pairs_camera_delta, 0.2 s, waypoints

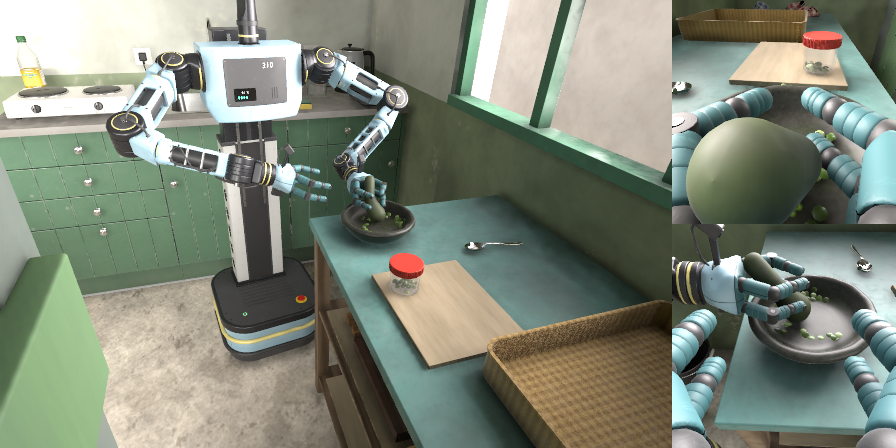R -48 -109 1143, 89 14 44, 33 48 -82, 88, tips 19 -52 132, 19 52 131, -19 53 131, -19 -52 131. L 116 -71 1208, 40 55 -74, -92 19 -35, 18, tips 19 19 129, 19 -15 127, -19 -24 130, -19 23 131. Base. Camera 633, 2 -87 -50

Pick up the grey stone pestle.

R: position x=+0 y=+0 z=+0 thumb thumb_x=+0 thumb_y=+1 thumb_z=+0 index index_x=+0 index_y=+0 index_z=+0 middle middle_x=+0 middle_y=+0 middle_z=+0 ring ring_x=+0 ring_y=+0 ring_z=+0 | L: position x=+1 y=+1 z=+3 rotation rx=+0.7 ry=+0.0 rz=+0.0 grip=-18 thumb thumb_x=+0 thumb_y=-26 thumb_z=-14 index index_x=+0 index_y=+34 index_z=-23 middle middle_x=+0 middle_y=+39 middle_z=-23 ring ring_x=+0 ring_y=-44 ring_z=-29 | base forward=+0 left=+0 turn_left=+0.0
